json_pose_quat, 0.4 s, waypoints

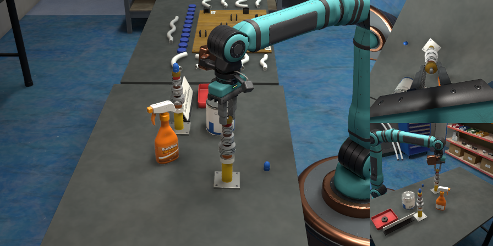R 645 240 228, 0 0 -100, 79 61 0, 28. Camera 939 1421 967, -12 -84 -53, -99 17 -4
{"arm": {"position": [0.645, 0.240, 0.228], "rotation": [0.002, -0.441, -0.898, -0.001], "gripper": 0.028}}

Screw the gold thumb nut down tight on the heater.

{"arm": {"position": [0.645, 0.240, 0.229], "rotation": [-0.002, -0.538, -0.843, 0.001], "gripper": 0.000}}
